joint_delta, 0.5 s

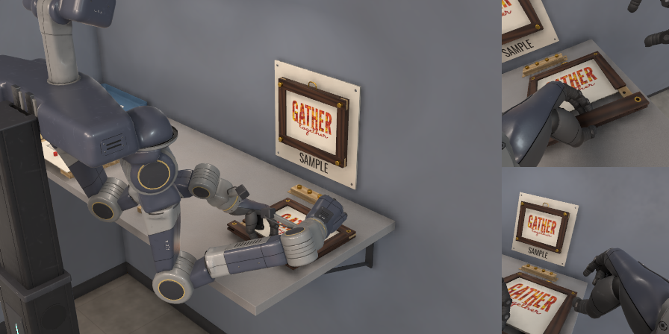R joints 23 11 31 100 71 -83 -46, 473 -330 1062, 54 50 -68, 79 0 62, 27, tips 15 17 124, 15 76 125, 6 43 74, -10 40 66, -21 39 60. L joints -33 27 -30 84 -12 -73 71, 419 -193 953, 0 -37 -93, -100 1 0, 23, tips 15 -26 125, 24 -64 126, 7 -64 125, -10 -42 56, -22 -42 51. Torso joints 689. Base. Camera -626 -1316 1964, 59 66 -46, 74 -68 -3

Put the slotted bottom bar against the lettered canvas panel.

R500500500500500500500499t501500500i500500500m500500499r500500500l500500500 L502488500493488513511485t502483496i498508498m499506498r500500500l500500500 B500500500
